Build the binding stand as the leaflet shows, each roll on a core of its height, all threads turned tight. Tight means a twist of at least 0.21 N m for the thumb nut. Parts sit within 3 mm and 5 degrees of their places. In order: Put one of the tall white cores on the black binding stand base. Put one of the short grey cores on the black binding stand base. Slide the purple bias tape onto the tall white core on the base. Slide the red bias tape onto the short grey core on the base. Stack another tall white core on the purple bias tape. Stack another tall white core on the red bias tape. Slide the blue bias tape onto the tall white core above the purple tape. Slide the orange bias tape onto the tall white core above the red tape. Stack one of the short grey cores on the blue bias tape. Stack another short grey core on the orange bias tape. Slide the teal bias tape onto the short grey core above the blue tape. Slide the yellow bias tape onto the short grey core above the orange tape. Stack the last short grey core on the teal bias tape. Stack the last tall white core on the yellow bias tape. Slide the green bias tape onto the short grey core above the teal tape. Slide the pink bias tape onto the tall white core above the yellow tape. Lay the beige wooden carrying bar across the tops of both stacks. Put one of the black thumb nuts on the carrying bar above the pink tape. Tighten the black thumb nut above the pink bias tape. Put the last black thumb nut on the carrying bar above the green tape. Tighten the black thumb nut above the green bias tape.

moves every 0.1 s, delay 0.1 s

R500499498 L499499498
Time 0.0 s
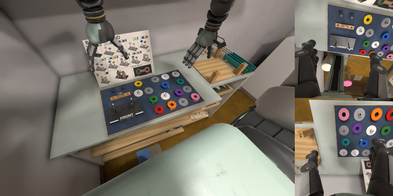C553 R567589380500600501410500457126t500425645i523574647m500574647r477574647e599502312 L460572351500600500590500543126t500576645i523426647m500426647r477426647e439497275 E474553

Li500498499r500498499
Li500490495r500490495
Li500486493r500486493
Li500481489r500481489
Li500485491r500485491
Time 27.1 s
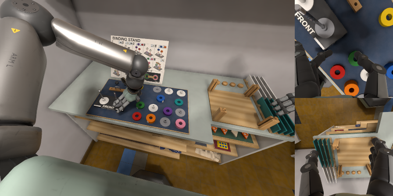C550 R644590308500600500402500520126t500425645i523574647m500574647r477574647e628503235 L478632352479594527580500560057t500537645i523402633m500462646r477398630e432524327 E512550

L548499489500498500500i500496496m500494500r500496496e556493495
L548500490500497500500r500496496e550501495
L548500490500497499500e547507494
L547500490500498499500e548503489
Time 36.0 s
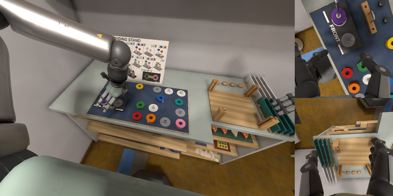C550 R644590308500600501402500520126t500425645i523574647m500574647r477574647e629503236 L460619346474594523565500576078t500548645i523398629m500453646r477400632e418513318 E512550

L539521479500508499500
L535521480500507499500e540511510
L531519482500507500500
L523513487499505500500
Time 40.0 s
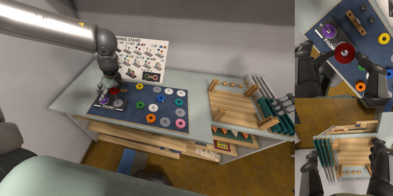C550 R644590308500600501402500520126t500425645i523574647m500574647r477574647e628503235 L453612357481594528582500557049t500536645i523421645m500470646r477416643e406511312 E512550

L496520498
L497530499
L499537499
L500537499
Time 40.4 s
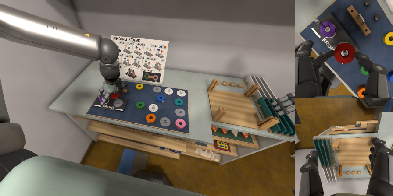C550 R644590308500600501402500520126t500425645i523574647m500574647r477574647e629503235 L452623357481594528582500557049t500536645i523421645m500470646r477416643e407515315 E512550

L500533499501501500500e503528513
L499525499e499524509
L499518499
L499512500
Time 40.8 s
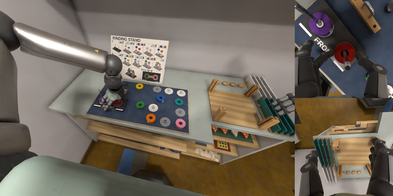C550 R644590308500600501402500520126t500425645i523574647m500574647r477574647e628503235 L452636356481594529582500557049t500536645i523421645m500470646r477416643e408526320 E512550

L499510499
L500505499
L500501499
hold
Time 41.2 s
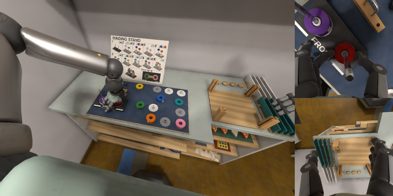C550 R644590308500600501402500520126t500425645i523574647m500574647r477574647e628503235 L452639357480594529582500557049t500536645i523421645m500470646r477416643e409528321 E512550

hold
L499500499t500494499m500509498r500498499
L499499499t500501500m500501500r500499500
Lm500499500
hold
Lt500501500m500499500r500501500
L499498499i500498499m500499500r500499500
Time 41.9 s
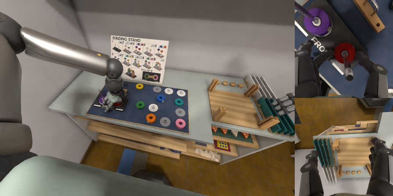C550 R644590308500600501402500520126t500425645i523574647m500574647r477574647e628503235 L452639357481594529582500557052t500538645i523421645m500468646r477415643e408528321 E512550

L499491499t500505500i500494497m500494500r500497498
L499484499t500508500i500486492m500490500r500489493
L499482499t500507500i500486492r500488492
L499485499t500503500i500487491r500490493
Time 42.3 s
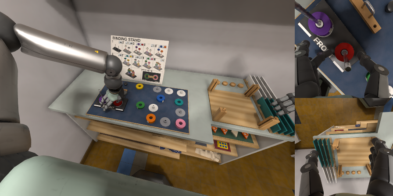C550 R644590308500600501402500520126t500425645i523574647m500574647r477574647e628503235 L452635356481594529583500556064t500543645i523412640m500461646r477409639e408526320 E512550

L500491500i500489492r500494495
Lt500499500i500492493r500495496
Lr500495495
L499500499r500496496
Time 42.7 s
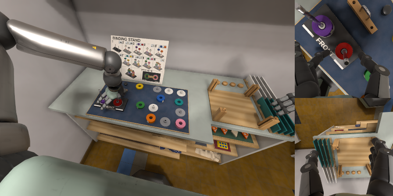C550 R644590308500600501402500520126t500425645i523574647m500574647r477574647e628503235 L453632357481594529582500557069t500545645i523400631m500458646r477401632e407524319 E512550

Li500498499
Lr500498498
L503498498t500497500m500504500r500496496
L509496498t500493500m500507500
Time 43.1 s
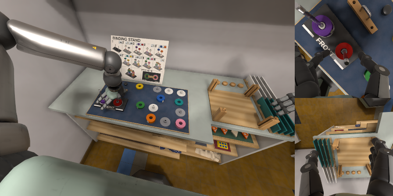C550 R644590308500600501402500520126t500425645i523574647m500574647r477574647e628503235 L453632356481594529582500557069t500544645i523397629m500458646r477402633e407524319 E512550

L520496497500499500500t500490500m500510500
L533499495t500488500m500511500
L542501494500499500500t500498500m500504500r500496496e544498514
L545501494t500494499i500503502m500509498r500498498e547498512
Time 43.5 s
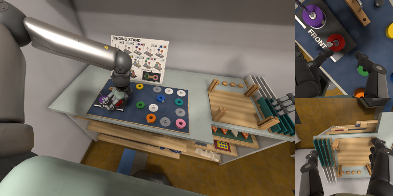C550 R644590308500600501402500520126t500425645i523574647m500574647r477574647e629503235 L467631355480594528582500558047t500534645i523397629m500469647r477402633e421523324 E512550

L547501494500499500500t500498500i500500499m500502500r500495496
L546501493t500499500i500499499
L546501493500499500500t500495499i500500501m500506499r500496497
L546501493t500499500i500499500m500500501r500497497e550499500
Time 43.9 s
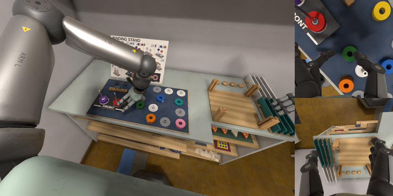C550 R644590308500600501402500520126t500425645i523574647m500574647r477574647e628503235 L485632353479594528581500559043t500532645i523398629m500472646r477400631e436524327 E512550

L545501494500499499500t500499500m500501500e551494495
L541500495500499499500t500499501m500497501e544499494
L533500495500499500500
L522500496t500499500
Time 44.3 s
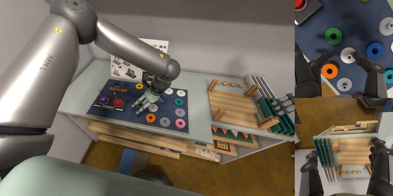C550 R644590308500600501402500520126t500425645i523574647m500574647r477574647e628503235 L504633350479594527580500560040t500530645i523397629m500473646r477398629e456523326 E512550

L512500498
L504500499
hold
hold
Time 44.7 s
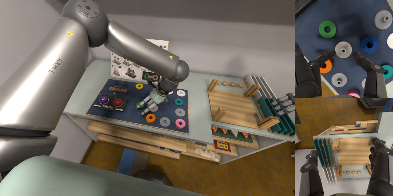C550 R644590308500600501402500520126t500425645i523574647m500574647r477574647e628503235 L509633350479594527580500560040t500530645i523398629m500472647r477397629e463524325 E512550

L498504499t500498500m500502500
L498510499t500495500m500505500
L498514499m500505500
L498516500t500495500m500505500
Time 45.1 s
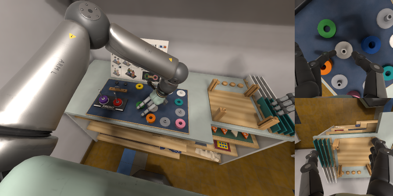C550 R644590308500600501402500520126t500425645i523574647m500574647r477574647e628503235 L509636350479594527580500560035t500527645i523398629m500475647r477397629e463526325 E512550

L499514499t500495500m500505500
L499509499t500495500m500505500
L499505499t500495500m500505500
L499502499t500495500m500505500
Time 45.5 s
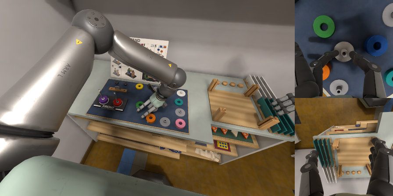C550 R644590308500600501402500520126t500425645i523574647m500574647r477574647e628503235 L509642350479594527580500560022t500521645i523398629m500481647r477397629e465530326 E512550

L499501499t500495500m500505500
Lt500495500m500505500
Lt500501500m500505500
Lt500498499m500505498r500501501
Lt500494497i500502502m500510495r500505504
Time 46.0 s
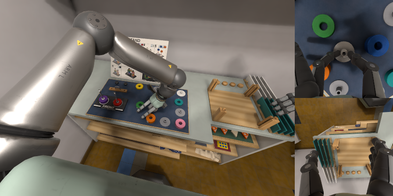C550 R644590308500600501402500520126t500425645i523574647m500574647r477574647e628503235 L509642350479594527580500560015t500518645i523398629m500485647r477397629e465531326 E512550

L499498500t500489496i500506505m500515493r500506505
L498490500t500489496i500508507r500506505
L495480500i500507506r500506505
L485470501500498500500i500506505r500506505
